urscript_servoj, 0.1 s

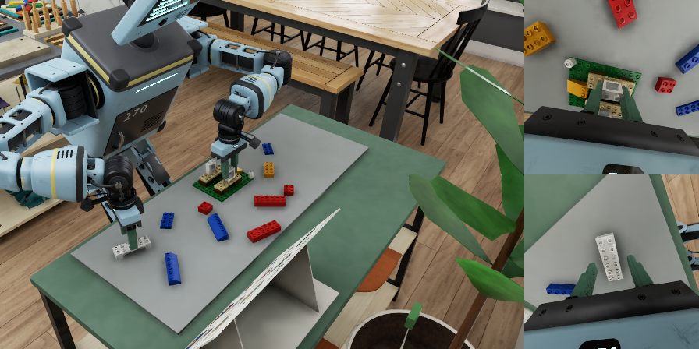R joints 125 75 -105 125 85 -81 -18, 401 -355 57, -1 -1 -100, -93 37 0, 55. L joints 120 17 -94 104 89 -86 86, 443 16 80, 0 0 -100, -3 -100 0, 31. Torso joints 365. Base. Camera 1175 -880 938, -45 66 -60, 81 59 4
servoj([2.1741, 1.3102, -1.8281, 2.1805, 1.4820, -1.4218, -0.3123]) # right
rq_move(128) # right
servoj([2.0884, 0.2956, -1.6447, 1.8176, 1.5467, -1.5011, 1.4935]) # left
rq_move(184) # left
set_torso([0.365])
set_base([0.000, 0.000, 0.0000])

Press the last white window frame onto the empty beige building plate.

servoj([2.0890, 0.2919, -1.6450, 1.8142, 1.5490, -1.5044, 1.4881]) # left
rq_move(253) # left
set_base([0.000, 0.000, -0.0001])
